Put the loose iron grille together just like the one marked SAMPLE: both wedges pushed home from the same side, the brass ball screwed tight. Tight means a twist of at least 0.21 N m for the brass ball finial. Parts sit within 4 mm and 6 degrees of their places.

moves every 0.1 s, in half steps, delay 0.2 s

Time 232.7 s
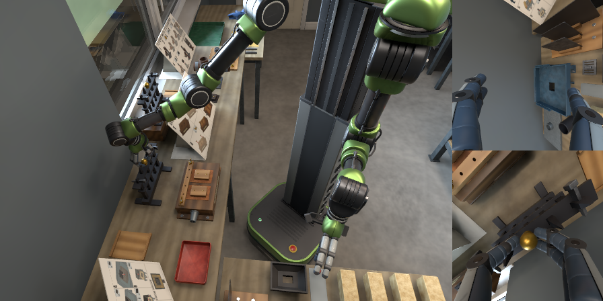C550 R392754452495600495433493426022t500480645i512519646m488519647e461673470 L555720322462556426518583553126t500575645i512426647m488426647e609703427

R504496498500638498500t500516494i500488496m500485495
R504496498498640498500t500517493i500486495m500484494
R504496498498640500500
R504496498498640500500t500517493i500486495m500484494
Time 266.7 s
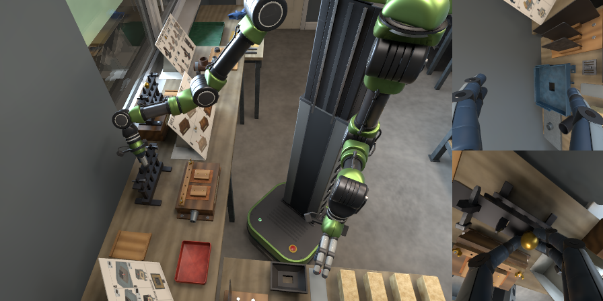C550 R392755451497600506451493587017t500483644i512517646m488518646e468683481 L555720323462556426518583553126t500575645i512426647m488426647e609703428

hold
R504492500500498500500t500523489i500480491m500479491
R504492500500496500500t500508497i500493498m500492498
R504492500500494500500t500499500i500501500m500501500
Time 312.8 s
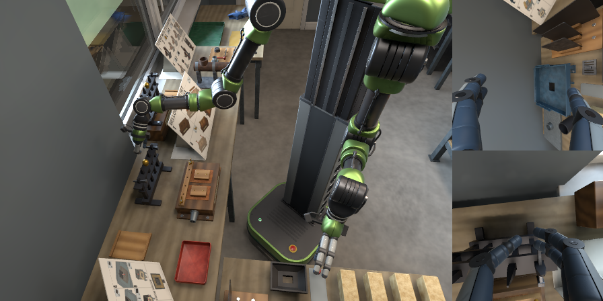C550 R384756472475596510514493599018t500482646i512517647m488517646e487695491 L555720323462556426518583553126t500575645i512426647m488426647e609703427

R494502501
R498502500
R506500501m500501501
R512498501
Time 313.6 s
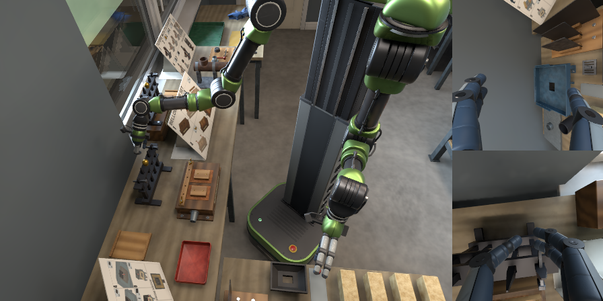C550 R383757472475596510515493599018t500482646i512517647m488517647e486695491 L555720323462556426518583553126t500575645i512426647m488426647e609703427

R520498498
hold
hold
Rm500499499
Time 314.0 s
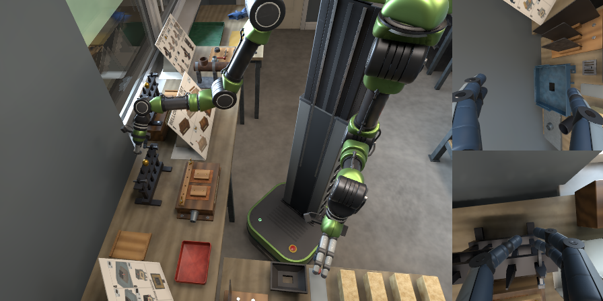C550 R384756472475596510514493599018t500482646i512517647m488518647e487695491 L554720323462556426518583553126t500575645i512426647m488426647e609703427

hold
R512498497
Rm500498499
Rm500497498
hold
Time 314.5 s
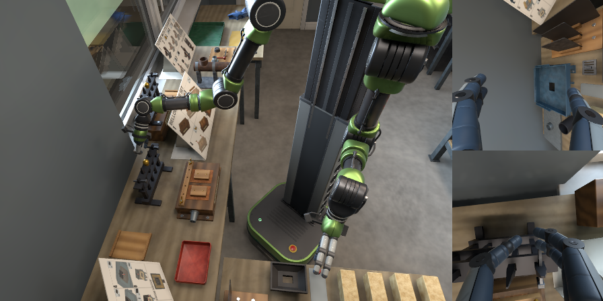C550 R385756472475596510514493599019t500482646i512517647m488519647e488696491 L555720323462556426518583553126t500575645i512426647m488426647e609703427

Rm500496498
R512498497
R511498493
R511498491m500495499
R511498489m500495498
R511498489m500494498
R509498487m500493498
R509498487m500492498
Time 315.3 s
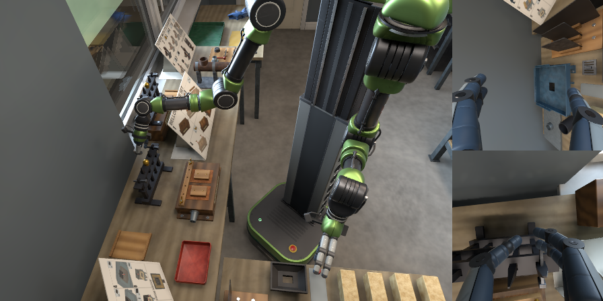C550 R385756471475596510514493599019t500482646i512517647m488520647e488696491 L555720323462556426518583553126t500575645i512426647m488426647e609703427

R511498487m500491497
R507498493
R502498498m500501500
Rm500504502
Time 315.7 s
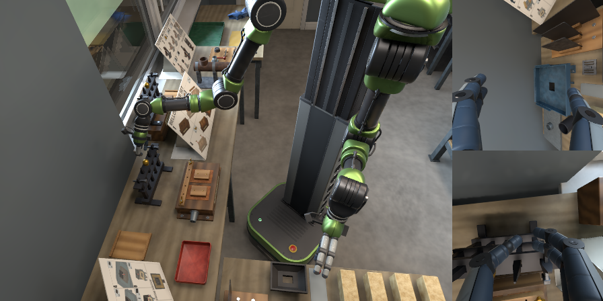C550 R386756469475596510514493599016t500482646i512517647m488513645e488696490 L555720322462556426518583553126t500575645i512426647m488426647e609703427

Rm500505502
hold
hold
Rm500503501
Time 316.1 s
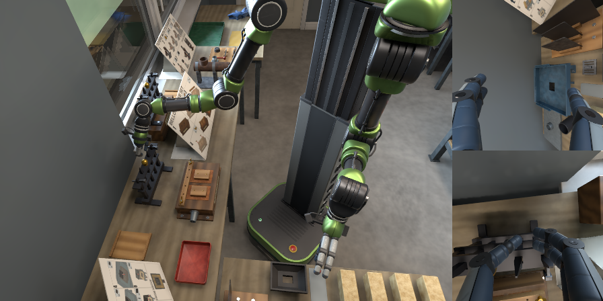C550 R386756469475596510515493599017t500482646i512517647m488515646e488695490 L555720323462556426518583553126t500575645i512426647m488426647e609703427

hold
Rm500503501
Rm500503501
hold
Rm500504501
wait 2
R498494500t500493500i500507500m500512501
R494486501t500487500i500512500m500519500
R490470501501496506500m500521500
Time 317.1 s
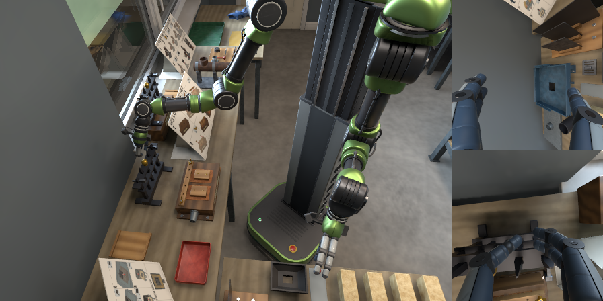C550 R386756469475596510515493599017t500482646i512517647m488516646e488695490 L555720322462556426518583553126t500575645i512426647m488426647e609703427

R492454501499488512500t500493500m500518500
R501438506499472524500m500510500
R511428511500454534500m500497500
R518440514507438542500m500493500
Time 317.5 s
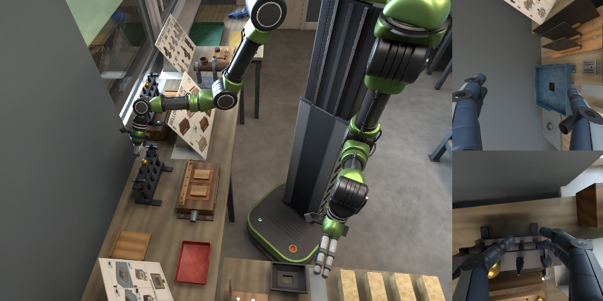C550 R384752469472596510512493599044t500470646i512528647m488534647e487695490 L555720322462556426518583553126t500575645i512426647m488426647e609703427

R517458512515426543500m500493500
R515480508523418542500m500495500
R513494507528414539500
R511500507536412534500
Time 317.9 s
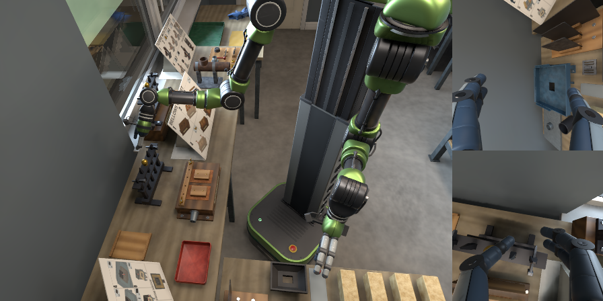C550 R385741471450586499480489598043t500470646i512529647m488532647e496699493 L555720323462556426518583553126t500575645i512426647m488426647e609703427

R509502507543414529500
R509500507549414525500
R509498507553416520500
R509498505556416514500
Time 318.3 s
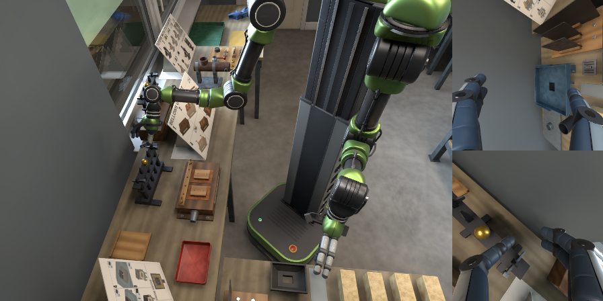C550 R386741471436575485440463571042t500470646i512529647m488529647e498700494 L555720322462556426518583553126t500575645i512426647m488426647e609703427

R509498505559418510500
R506496503561418503500
R509496505560420499500
R506496503560418495500
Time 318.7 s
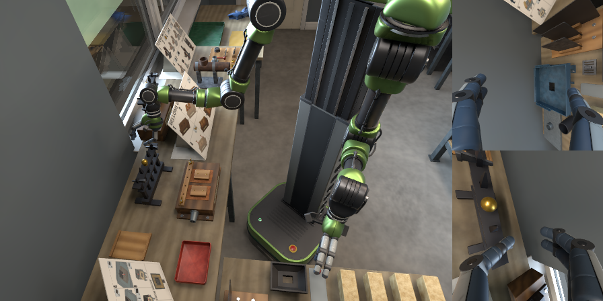C550 R388741472438575476422440516042t500470646i512529647m488529647e494698493 L555720323462556426518583553126t500575645i512426647m488426647e609703427

R507498505557418492500
R506496503555416488500
R506496503553414486500
R506496503549412487500
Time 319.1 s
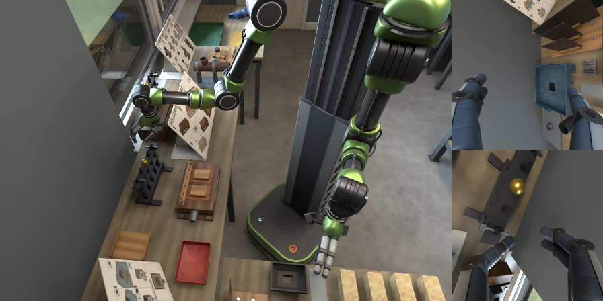C550 R389741473451584477429446456042t500470646i512529647m488529647e488696490 L555720322462556426518583553126t500575645i512426647m488426647e609703427

R507498505545410487500
R509498505541408485500
R509498505537406486500
R508498503531404487500
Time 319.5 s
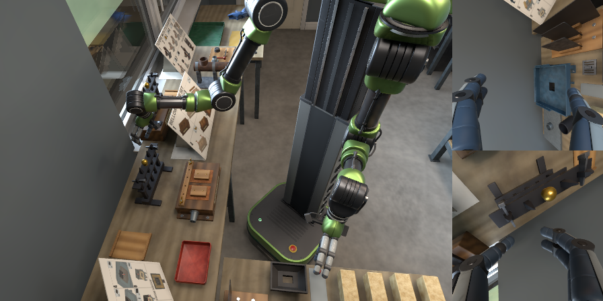C550 R390741474469593482462471412042t500470646i512529647m488529647e484694486 L555720322462556426518583553126t500575645i512426647m488426647e609703427

R507498505525402487500
R507498505521402488500
R507498505517400488500
R506498503513400489500
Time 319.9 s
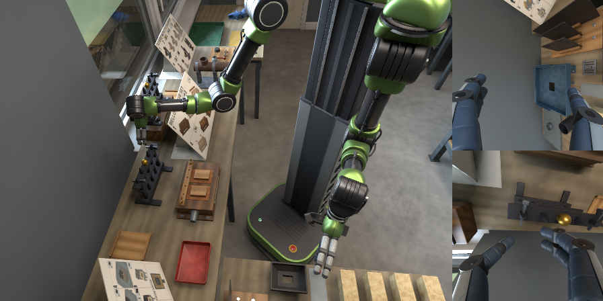C550 R391741475486598488517490402042t500470646i512529647m488529647e485694485 L555720322462556426518583553126t500575645i512426647m488426647e609703427

R504498504511400491500
R502500504507402491500
R502504502505406493500
R500514500504418496500
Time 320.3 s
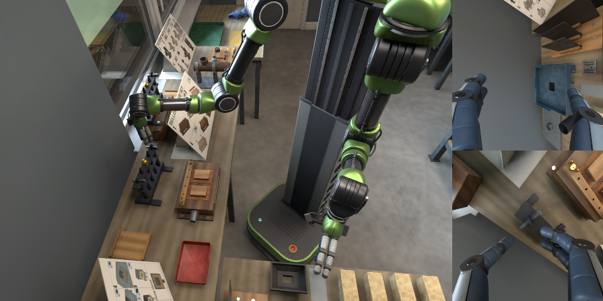C550 R392741475500600493570495429042t500470646i512529647m488529647e488695486 L555720323462556426518583553126t500575645i512426647m488426647e609703427

R502524500504434498500
R502526502502456498500
R502522502500474500500
hold
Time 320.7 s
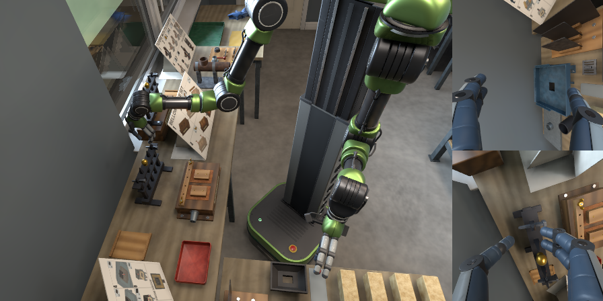C550 R392743475506600498596493473042t500470646i512529647m488529647e490696488 L555720323462556426518583553126t500575645i512426647m488426647e609703427

R504506500
R504500500500498500500
hold
hold
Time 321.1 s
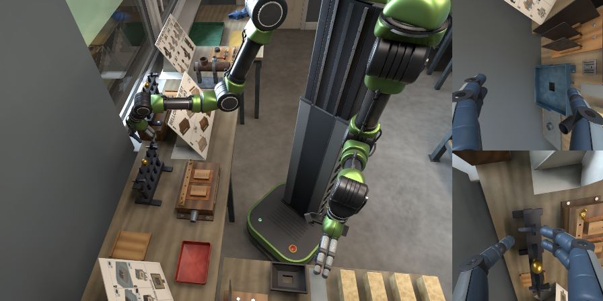C550 R392746476507600499598493484042t500470646i512529647m488529647e490696488 L555720323462556426518583553126t500575645i512426647m488426647e609703427

hold
R502502502500502500500
R502508502500504500500
R502516502500506500500
R502520502500506500500
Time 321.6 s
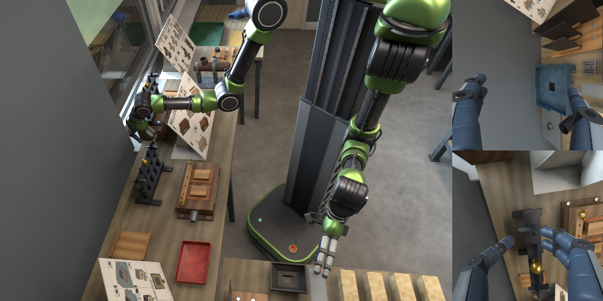C550 R392747475507600499599493485042t500470646i512529647m488529647e490696488 L555720323462556426518583553126t500575645i512426647m488426647e609703427

R502522502500506500500
R504522502
R502520502
R502518502
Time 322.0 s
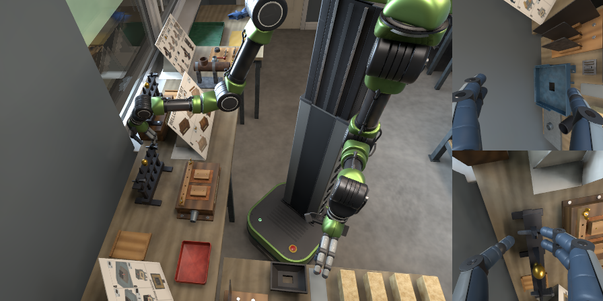C550 R392750476507600499598493481042t500470646i512529647m488529647e490696488 L555720323462556426518583553126t500575645i512426647m488426647e609703427

R502518502
R502516500
R502514500
R502510500
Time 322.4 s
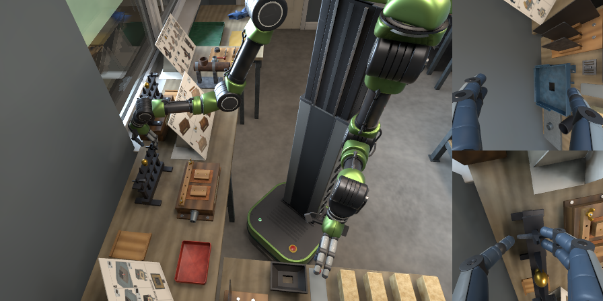C550 R392754476507600499598492480042t500470646i512529647m488529647e490696488 L555720323462556426518583553126t500575645i512426647m488426647e609703427

hold
Rm500501500
R504500502
hold
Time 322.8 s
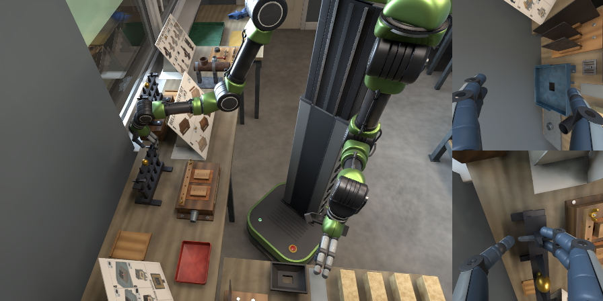C550 R392756476507600499598492480042t500470646i512529647m488529646e490696488 L555720322462556426518583553126t500575645i512426647m488426647e609703427

hold
hold
hold
hold
hold
hold
Rm500501501
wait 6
Rm500500499
hold
hold
hold
hold
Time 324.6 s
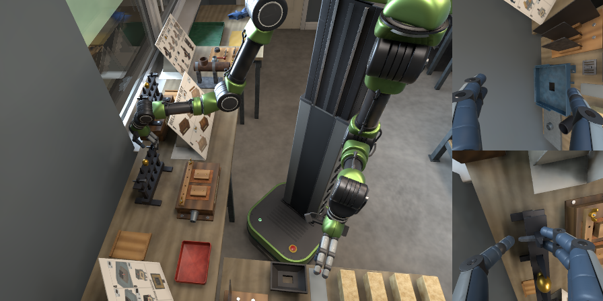C550 R392756476507600499598492480042t500470646i512529647m488529646e490696488 L555720322462556426518583553126t500575645i512426647m488426647e609703427

hold
Rm500500501
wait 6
Rm500499500
hold
hold
hold
Rm500500499
hold
hold
hold
hold
hold
Rm500501500
hold
hold
hold
Rm500500501
hold
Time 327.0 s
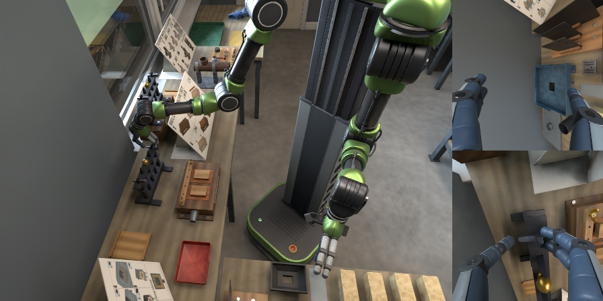C550 R392756476507600499598493480042t500470646i512529647m488529647e490696488 L555720322462556426518583553126t500575645i512426647m488426647e609703427

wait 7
Rt500506500i500495500
Rm500499500
Ri500495500
Rt500503499i500497499m500496499
R504500502t500508497i500492498m500492498
Rt500511496i500490497m500490498
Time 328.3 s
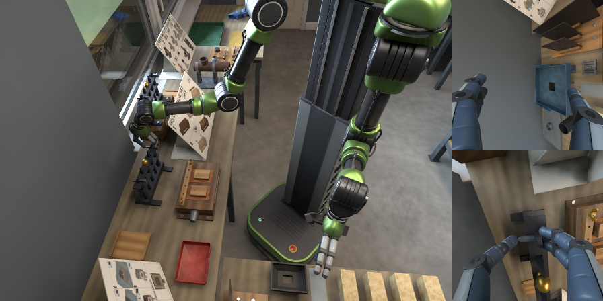C550 R392756476508600499598492480035t500475646i512527647m488528647e490696488 L555720322462556426518583553126t500575645i512426647m488426647e609703427

Rt500511496m500491498
Rt500511496i500491497m500490497
Rt500513496i500488497m500488497
hold
Rt500514496i500488497m500487497
R504498502
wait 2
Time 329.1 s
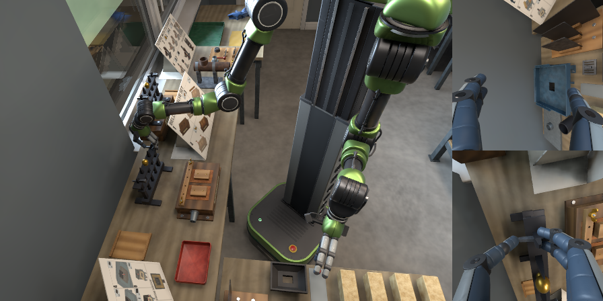C550 R392756476507600499598493480031t500477645i512524646m488525646e491697488 L555720322462556426518583553126t500575645i512426647m488426647e609703427

Rt500512496i500490497m500489497
hold
Ri500491498m500490498
hold
hold
Rt500511497m500489497
hold
hold
hold
Rt500510497m500490497
Ri500492497
Ri500492498
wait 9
Rt500518493i500486495m500484495
Rt500522491i500482494m500481494
hold
Rt500518493i500485495m500483494
R502498502t500515496i500488497m500485496
Rt500517495i500486496m500483495
Rt500520493i500484495m500481494
Rt500522491i500482494m500480493
Ri500483494
Rt500521492m500481494
Rt500528487i500477491m500474490
Rt500530485i500475490m500473489
Rm500472489
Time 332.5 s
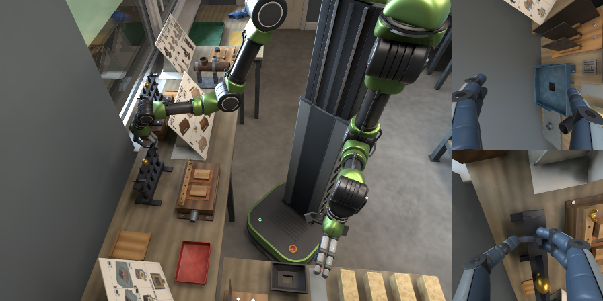C550 R392756476507600499598493480029t500478644i512523646m488525646e491697488 L555720322462556426518583553126t500575645i512426647m488426647e609703427

R504502502498502500500t500526487
Rt500521491i500497500m500472490
R506504501t500517493i500504503m500474491
Rt500513496i500506505m500476493
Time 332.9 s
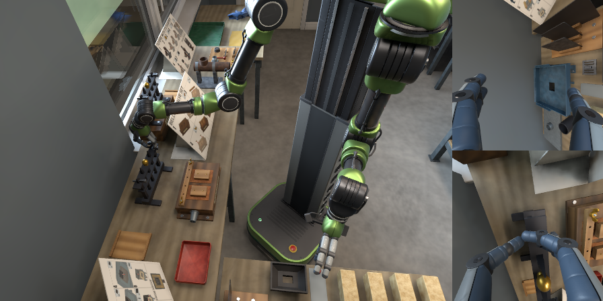C550 R392756476506600499598494480010t500486641i512499637m488527647e491697488 L555720323462556426518583553126t500575645i512426647m488426647e609703427

Rt500510497i500508504m500479494
Rt500508498i500509504m500481495
Rt500505499i500510504m500483495
Rt500503500i500511504m500486496
R506506499t500501500i500505502m500493499
Rt500500499i500499500m500501500
Rt500499500i500501500m500502500
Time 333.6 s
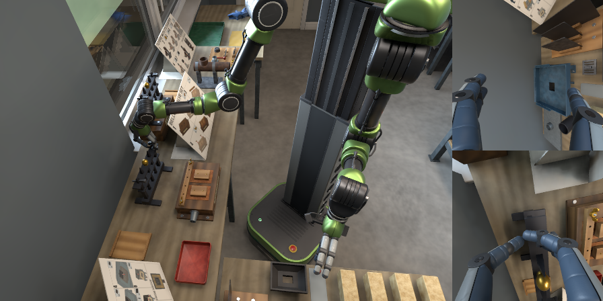C550 R392755476506600498598494480012t500486642i512502639m488528647e491697488 L555720322462556426518583553126t500575645i512426647m488426647e609703427

Rt500497500i500503501m500503500
R506506499500500498500t500496501i500505501m500504500
Rt500489502i500519505m500508500
Rt500485503i500528507m500508499
Rt500483504i500533508m500507499
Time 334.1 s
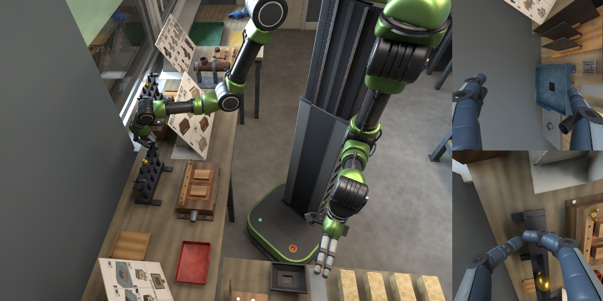C550 R392755476506600498598494480015t500484642i512502639m488530647e491697488 L555720323462556426518583553126t500575645i512426647m488426647e609703427

Rt500492502i500532506
Rt500498501i500526503
Rt500502500i500512501m500506500
Ri500497500
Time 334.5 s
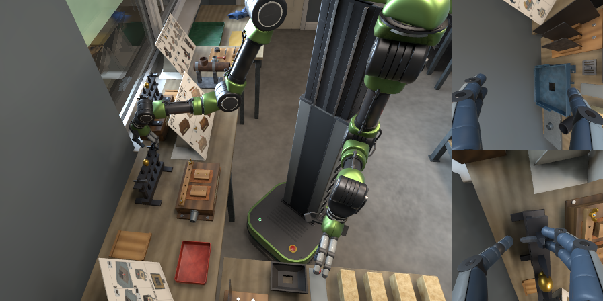C550 R392756476507600498598493480049t500468646i512535647m488533646e491697488 L555720323462556426518583553126t500575645i512426647m488426647e609703427

Ri500491500
Ri500489500m500507501
Ri500490499
Ri500493499m500508501
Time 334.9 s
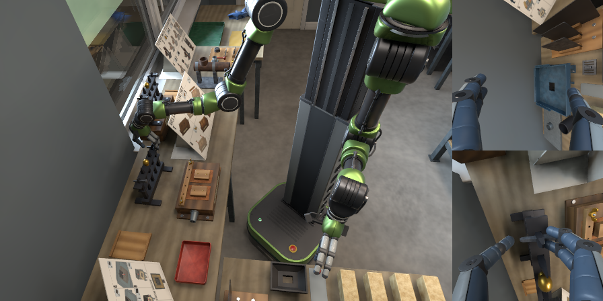C550 R392756476507600498598493480048t500470646i512536647m488533646e491697488 L555720323462556426518583553126t500575645i512426647m488426647e609703427

Ri500497500
Rt500501500i500499500m500506501
Rt500505500i500500499m500493501
R504500500500500496500i500500499m500490501
R504502500t500505500m500490500
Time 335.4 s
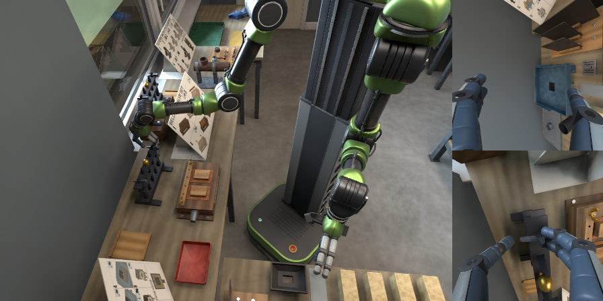C550 R392756476507600498598493480045t500470646i512530647m488533646e491697488 L555720322462556426518583553126t500575645i512426647m488426647e609703427

R500500500499498494500t500501500i500499501m500500499
Rt500509497i500493499m500495498
Rt500519493i500485497m500487496
R502500502t500523490i500482494m500482494
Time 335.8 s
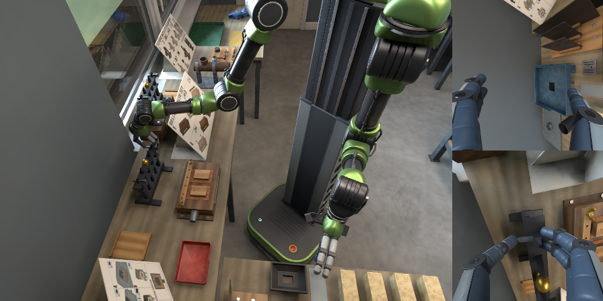C550 R392756476510599498597490480037t500474646i512529646m488527647e489696488 L555720323462556426518583553126t500575645i512426647m488426647e609703427

Rt500515494i500488497m500485496
Rt500516494i500487496m500483495
Rt500518493i500486496m500482494
Rt500520492i500484496m500480494
Ri500484495
Ri500485495
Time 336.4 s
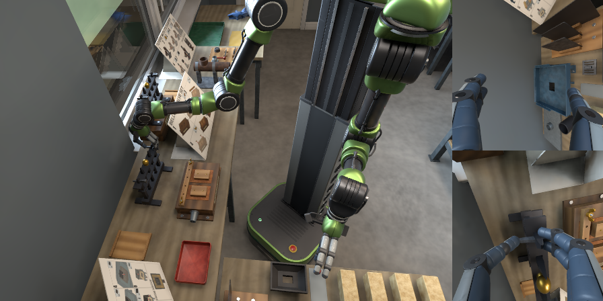C550 R392757476511599498598489481030t500479644i512524645m488527646e489696488 L555720323462556426518583553126t500575645i512426647m488426647e609703427

Rt500519493i500486496m500481494
R502498500500502498500
hold
R502498500500500496500
R502498500499500494500t500518493i500487496m500482494
R502498500499498494500
R502500500500496496500
